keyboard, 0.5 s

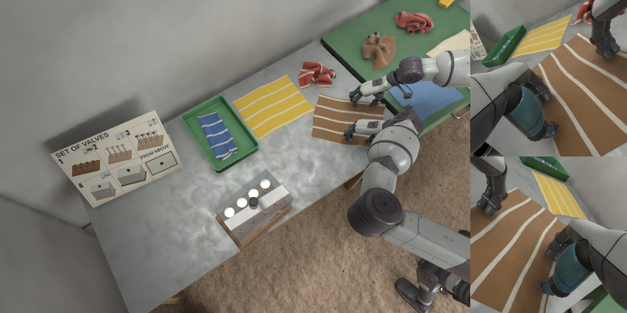R 521 1241 827, 1 100 0, -99 1 17, 50, tips 21 23 153, 30 93 155, 6 93 155. L 472 1240 645, 1 100 0, 94 -1 -35, 49, tips 21 -23 153, 30 -93 154, 6 -93 154. Base. Camera 1268, -6 91 42, 100 6 0

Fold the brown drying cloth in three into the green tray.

R> f4 L> f5
